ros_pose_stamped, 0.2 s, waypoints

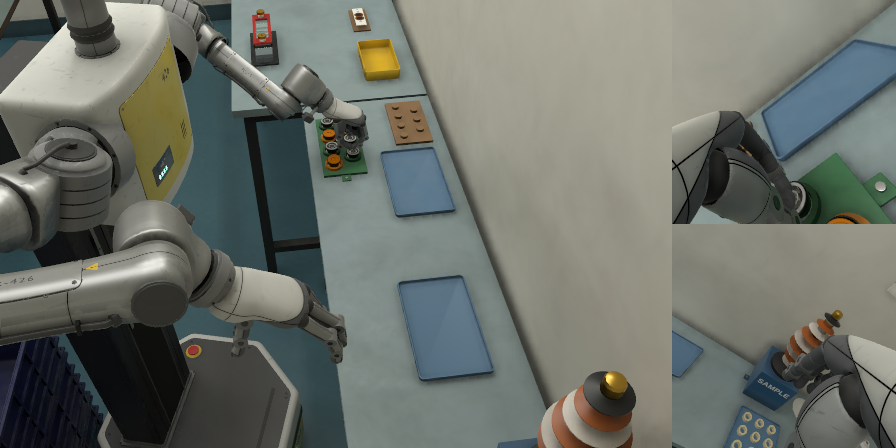R 419 -376 1242, 5 1 -100, 98 18 5, 104, tips 9 -10 133, 25 112 135, 7 113 135, -11 113 131. L 367 514 842, 5 1 -100, -97 -24 -5, 0, tips 19 -44 122, 20 -56 124, 7 -49 67, -11 -47 61. Base. Camera 577 -823 1920, -13 69 -71, 99 16 -3
right_pose: {position: {x: 0.4193, y: -0.3758, z: 1.2416}, orientation: {x: 0.640, y: 0.768, z: 0.018, w: 0.018}}
right_gripper: {position: 0.1037}
right_thumb: {thumb_x: 0.0088, thumb_y: -0.0100, thumb_z: 0.1331}
right_index: {index_x: 0.0249, index_y: 0.1123, index_z: 0.1349}
right_middle: {middle_x: 0.0065, middle_y: 0.1127, middle_z: 0.1353}
right_ring: {ring_x: -0.0114, ring_y: 0.1131, ring_z: 0.1313}
left_pose: {position: {x: 0.3671, y: 0.5136, z: 0.8416}, orientation: {x: -0.788, y: 0.615, z: -0.016, w: 0.021}}
left_gripper: {position: 0.0000}
left_thumb: {thumb_x: 0.0186, thumb_y: -0.0443, thumb_z: 0.1222}
left_index: {index_x: 0.0198, index_y: -0.0559, index_z: 0.1238}
left_middle: {middle_x: 0.0069, middle_y: -0.0486, middle_z: 0.0674}
left_ring: {ring_x: -0.0108, ring_y: -0.0466, ring_z: 0.0606}
base: {forward: 0.0000, left: 0.0000, turn_left: 0.000}

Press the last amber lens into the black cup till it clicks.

right_pose: {position: {x: 0.4187, y: -0.3762, z: 1.2412}, orientation: {x: 0.640, y: 0.768, z: 0.019, w: 0.018}}
left_pose: {position: {x: 0.3455, y: 0.4938, z: 0.8461}, orientation: {x: -0.788, y: 0.615, z: -0.016, w: 0.021}}
left_thumb: {thumb_x: 0.0191, thumb_y: -0.0499, thumb_z: 0.1208}
left_index: {index_x: 0.0208, index_y: -0.0506, index_z: 0.1211}
left_middle: {middle_x: 0.0069, middle_y: -0.0486, middle_z: 0.0678}
left_ring: {ring_x: -0.0108, ring_y: -0.0463, ring_z: 0.0613}
base: {forward: 0.0000, left: -0.0001, turn_left: 0.000}
